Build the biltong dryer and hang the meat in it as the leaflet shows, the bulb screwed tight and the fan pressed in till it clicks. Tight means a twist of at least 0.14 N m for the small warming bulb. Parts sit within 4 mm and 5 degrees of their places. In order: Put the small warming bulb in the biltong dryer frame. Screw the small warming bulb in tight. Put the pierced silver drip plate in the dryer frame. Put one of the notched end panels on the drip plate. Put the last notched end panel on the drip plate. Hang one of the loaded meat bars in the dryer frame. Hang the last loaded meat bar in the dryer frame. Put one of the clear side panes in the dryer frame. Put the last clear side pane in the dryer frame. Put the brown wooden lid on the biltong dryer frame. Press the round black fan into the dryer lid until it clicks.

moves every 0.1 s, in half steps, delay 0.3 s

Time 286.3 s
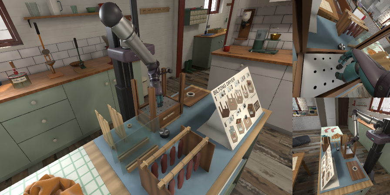C531 R512623434500600501506501400034t515522625i524570626m506572625r490540566l479539559e461501434

R448370463500534500500e456366600
R432382450500534500500e449382605
R415398439500534500500e447400605
R403416428500534500500e451424593
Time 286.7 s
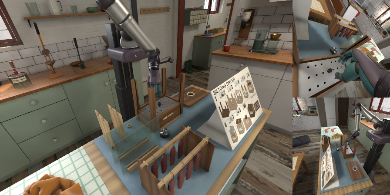C531 R510603432501600501493501400035t515522625i524571626m506572625r490540566l479539559e457482443

R394434423500534500500e456444578
R386450419500534500500e457466560
R382466417500536500500e460482542
R379480416500536500500e461498524
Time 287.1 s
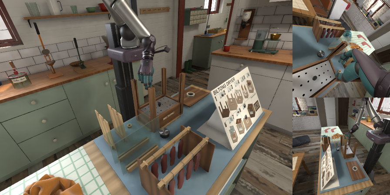C531 R498587423501600501475501403035t515522625i524571626m506572625r490540566l479539559e449465459

R377490416500536502500e462510508
R375500415500534502500e462520495
R374510417498534502500e460530483
R376522420498534502500e462540473
